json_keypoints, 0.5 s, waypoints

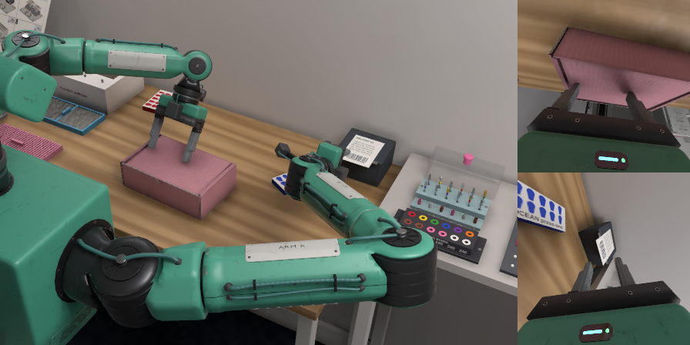R 696 -351 118, 92 -4 -39, 38 -6 92, 44. L 577 33 85, -55 3 -84, -5 -100 0, 90. Base. Camera -449 -711 993, 71 35 -61, 47 -88 4
{"right": {"points": [585.3, -346.1, 164.2, 683.6, -349.6, 88.2, 708.2, -353.3, 147.2]}, "left": {"points": [642.3, 29.1, 185.7, 573.8, -22.3, 85.2, 579.4, 87.5, 85.4]}, "base": [0.0, 0.0, 0.000]}

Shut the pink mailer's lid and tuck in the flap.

{"right": {"points": [586.2, -359.8, 153.5, 687.4, -359.7, 81.5, 709.8, -359.8, 141.5]}, "left": {"points": [640.8, 27.9, 179.3, 572.6, -23.5, 78.6, 578.3, 86.6, 78.9]}, "base": [0.1, 0.0, 0.000]}
